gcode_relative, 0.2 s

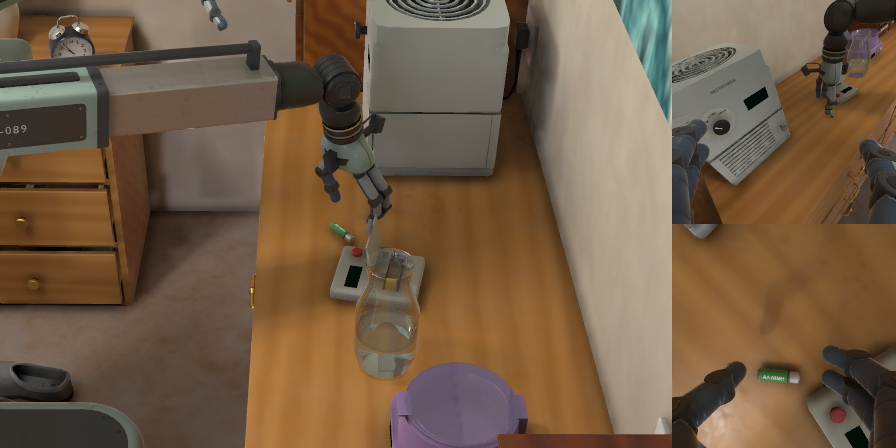R 675 90 877, 14 10 -98, 75 -66 4, 65, tips 0 -42 146, 12 41 147, -12 41 147. L 504 373 1093, 73 -54 -41, -67 -69 -27, 126, tips 0 75 145, 12 -74 147, -12 -74 147. Camera 604 -1325 1956, 2 78 -62, 100 -1 2

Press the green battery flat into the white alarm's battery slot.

T1 G91 G1 X-5.8 Y-3.3 Z-15.9 A0.0 B0.1 C0.5 S65.6
